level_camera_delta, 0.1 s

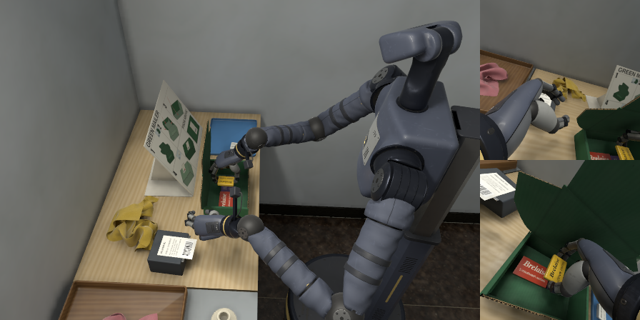R -43 1028 961, 1 100 0, -100 1 9, 55, tips 16 12 124, 23 82 126, 6 82 125, -10 43 56, -22 42 51. L -114 954 743, -24 59 77, 95 0 30, 30, tips 15 -25 124, 23 -69 125, 7 -69 125, -10 -41 66, -21 -39 59. Base. Camera 1949, 1 69 72, 100 -1 0

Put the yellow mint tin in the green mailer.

R498511479500495500485t501518498i499492499m500490498r500500500l500500500 L500500500500500500501t500500500i500500500m500500500r500500500l500500500 B500500500
